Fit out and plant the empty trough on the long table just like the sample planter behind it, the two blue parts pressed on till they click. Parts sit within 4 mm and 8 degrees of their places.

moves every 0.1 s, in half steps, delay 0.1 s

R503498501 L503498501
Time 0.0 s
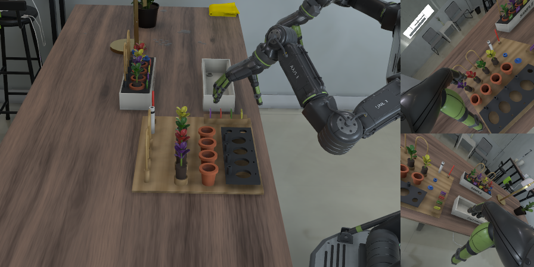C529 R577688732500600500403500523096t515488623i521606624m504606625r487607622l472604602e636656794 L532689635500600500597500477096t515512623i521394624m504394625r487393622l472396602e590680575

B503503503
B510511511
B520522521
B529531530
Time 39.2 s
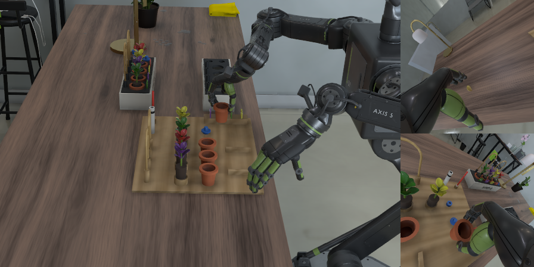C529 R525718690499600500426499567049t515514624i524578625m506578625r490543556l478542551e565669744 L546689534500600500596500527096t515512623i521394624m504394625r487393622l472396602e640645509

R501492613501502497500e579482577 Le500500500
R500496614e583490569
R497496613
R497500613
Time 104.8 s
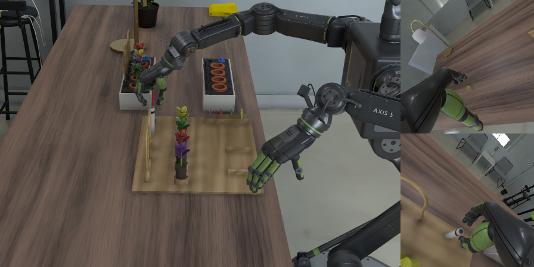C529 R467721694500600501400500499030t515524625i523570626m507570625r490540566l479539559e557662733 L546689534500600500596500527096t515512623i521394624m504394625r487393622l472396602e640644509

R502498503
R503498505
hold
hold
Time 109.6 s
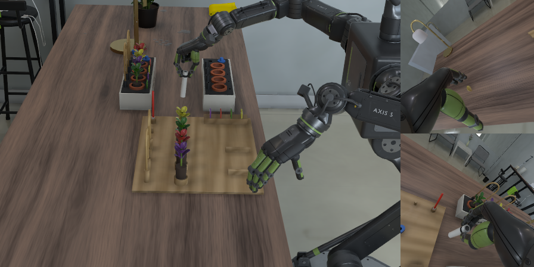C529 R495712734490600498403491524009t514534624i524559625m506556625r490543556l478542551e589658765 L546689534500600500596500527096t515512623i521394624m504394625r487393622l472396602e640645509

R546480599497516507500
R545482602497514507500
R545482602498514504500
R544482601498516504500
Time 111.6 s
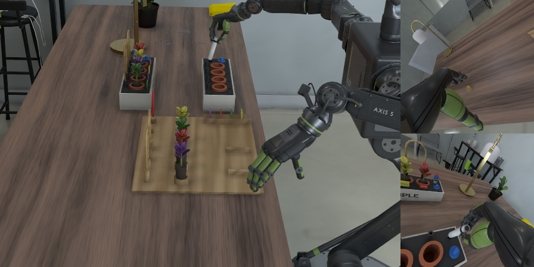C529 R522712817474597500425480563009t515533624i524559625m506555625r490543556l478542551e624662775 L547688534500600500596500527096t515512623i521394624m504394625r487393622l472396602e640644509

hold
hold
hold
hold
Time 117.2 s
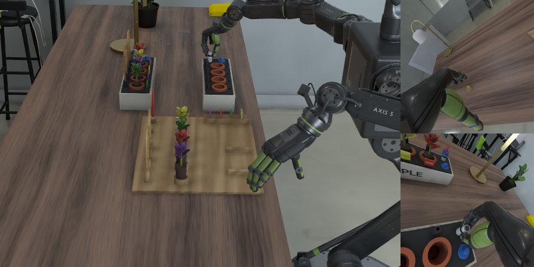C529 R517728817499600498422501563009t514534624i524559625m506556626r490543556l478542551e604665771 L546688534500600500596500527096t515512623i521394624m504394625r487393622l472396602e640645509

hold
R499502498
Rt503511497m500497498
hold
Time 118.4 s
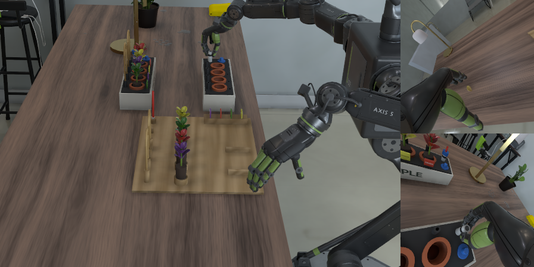C529 R517727817499600498422501563009t515533624i524559625m506556625r490543556l478542551e604665771 L546688534500600500596500527096t515512623i521394624m504394625r487393622l472396602e640645509

hold
hold
hold
hold
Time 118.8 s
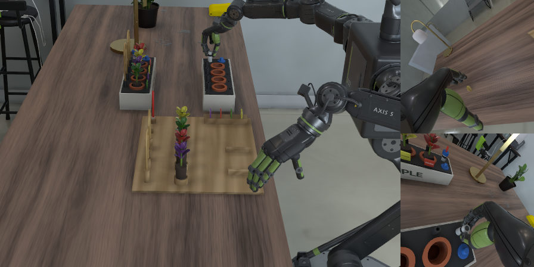C529 R517727817499600498422501563009t515533624i524559625m506556625r490543556l478542551e604665771 L546688534500600500596500527096t515512623i521394624m504394625r487393622l472396602e640645509

hold
R502498499
hold
hold
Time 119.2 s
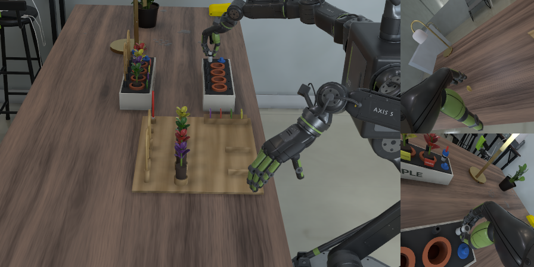C529 R517727817499600498423501563009t515533624i524559625m506556625r490543556l478542551e604665771 L546688534500600500596500527096t515512623i521394624m504394625r487393622l472396602e640645509

hold
R499498498502500499500
R499500498
R499502498502500499500
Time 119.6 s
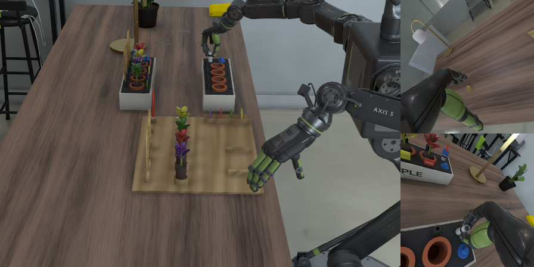C529 R517727817500600498422501563009t515533624i524559625m506556625r490543556l478542551e604665771 L546688534500600500596500527096t515512623i521394624m504394625r487393622l472396602e640645509

R502502499
R502502499
R502502499
R500502500
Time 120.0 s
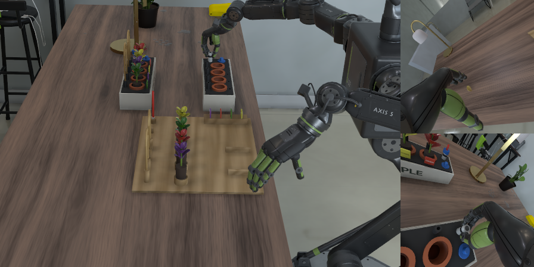C529 R517728817500600499423501563009t515533624i524559625m506556625r490543556l478542551e604665771 L546688534500600500596500527096t515512623i521394624m504394625r487393622l472396602e640645509

hold
hold
R501498497
hold
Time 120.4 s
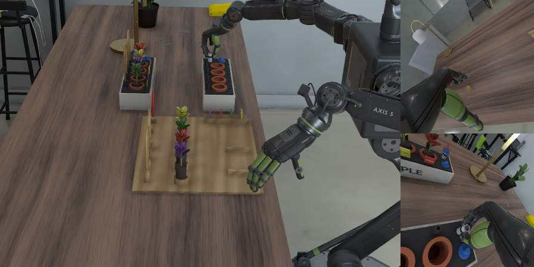C529 R517729817500600499423501563009t515533624i524559625m506556625r490543556l478542551e603665771 L546688534500600500596500527096t515512623i521394624m504394625r487393622l472396602e640645509

hold
Rt503509498i499494498m500499500
Rt501503499i500498499
Rt500499500i500501500m500501500
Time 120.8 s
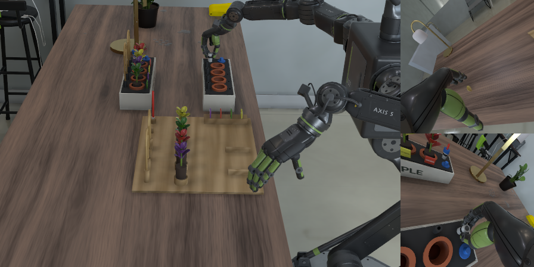C529 R517729817500600499423501563010t515533625i524559625m507556625r490543556l478542551e604665771 L546688534500600500596500527096t515512623i521394624m504394625r487393622l472396602e640645509

Rt500497500i500503500m500503500
Rt500495500i500505500m500505500
Rt500493500i500508500m500511500r500498503l501498502
Rt500496500i500505500m500509500r500497504l501497503
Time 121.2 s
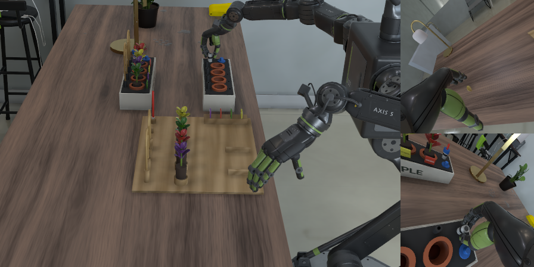C529 R517729817500600499423501563018t515529625i524563625m507560625r490543556l478542551e604665771 L546688534500600500596500527096t515512623i521394624m504394625r487393622l472396602e640645509

Rm500505500r500499505l500498505
Rr500499503
Rl500500503
Rr500500502
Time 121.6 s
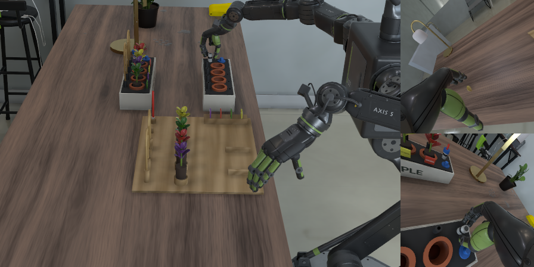C529 R517729817500600499423501563026t515526625i524567625m507567625r490540561l478539556e604665771 L546688534500600500596500527096t515512623i521394624m504394625r487393622l472396602e640645509

R500492500r500500502l501500502
R500484500r500500502
R502476499r500500502l501500502
R502472499r500500502
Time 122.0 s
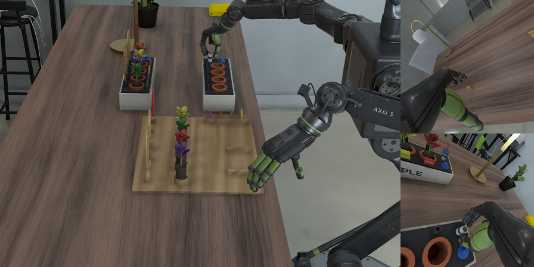C529 R517727817500600499423501563026t515526625i524567625m507567625r490540564l479539558e604665771 L546688534500600500596500527096t515512623i521394624m504394625r487393622l472396602e640645509

R502476499r500500502l500500501
R501484497
R499492498
hold
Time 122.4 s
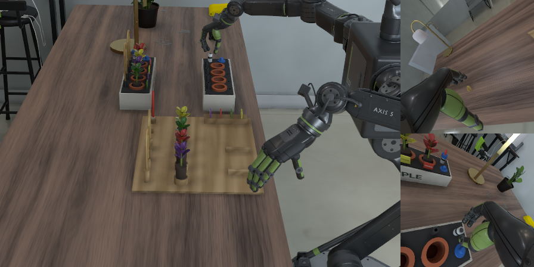C529 R517723817500600499423501563026t515526625i524567625m507567625r490540566l479539560e605664771 L546688534500600500596500527096t515512623i521394624m504394625r487393622l472396602e640645509

hold
hold
R502488499t500504500i500496500m500496500
R499478496t501505499i499498500m500498500
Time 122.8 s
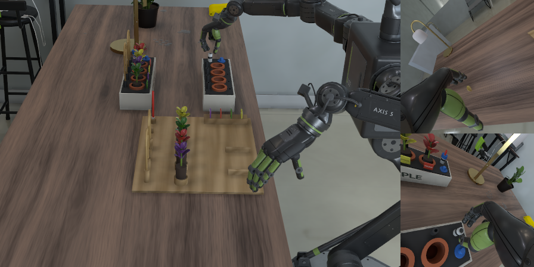C529 R517723817500600499423501563026t515526625i524567625m507567625r490540566l479539560e605664771 L546688534500600500596500527096t515512623i521394624m504394625r487393622l472396602e640645509

R494472485500494500500t500503500i500497500m500497500
R488472467500486500500t500504499i499498499m500498499
R475478442500484500500t500499500i500499500m500499500
R465484420500486500500t500503499i500498499m500498499
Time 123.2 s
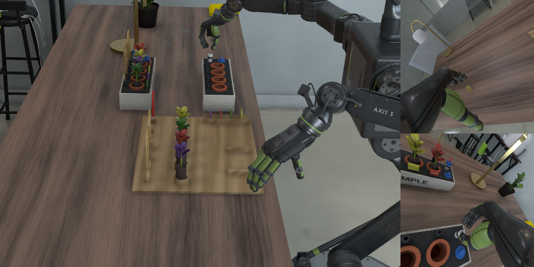C529 R515717813500600499419501558017t515531624i523563625m507563625r490540566l479539560e605663772 L546688534500600500596500527096t515512623i521394624m504394625r487393622l472396602e640645509

R458488410500486500500t501507498i500496499m500496499r500500497l500500498e486492497
R458492405500486500500t501510498i499495499m499495499l501500497e479492495
R456494404500484500500t500496501i500503501m500502501r500500501l500500501e476496492
R459496404500482500500t499493502i500503501r500500502l500500502e472498490
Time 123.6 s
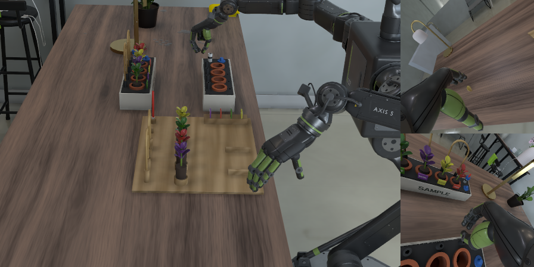C529 R504716791500600499412501548008t516537623i523560624m506560624r490540564l479539558e602662770 L546688534500600500596500527096t515512623i521394624m504394625r487393622l472396602e640644509

R458494403500482500500t499493502e468498488
R459494404500484500500r500500501e464498486
R458494405500484500500e459498482
R458494405500482500500e458496478
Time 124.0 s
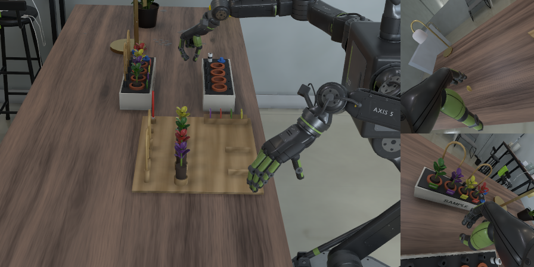C529 R495715770501600500407501536018t515530625i523563625m506563625r490540566l478539560e594661767 L546688534500600500596500527096t515512623i521394624m504394625r487393622l472396602e640644509

R456494404500482500500e455496473
R458494405500482500500e451494470
R459494404500484500500
R460494406498484501500
